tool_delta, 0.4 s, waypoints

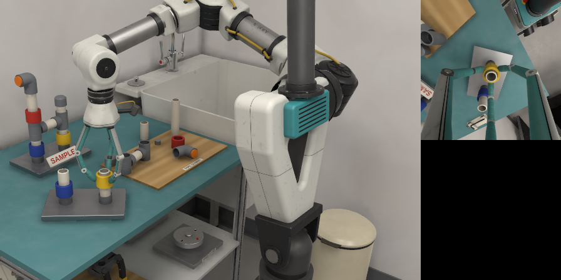R -235 668 1184, 0 100 -1, -18 -1 -98, 35, tips 0 -23 198, 21 12 199, -21 12 199. Base. Camera 759, 2 43 90, 100 -5 0

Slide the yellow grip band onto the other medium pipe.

R500500528500500500485t500516495i478486492m522487492 B500500500
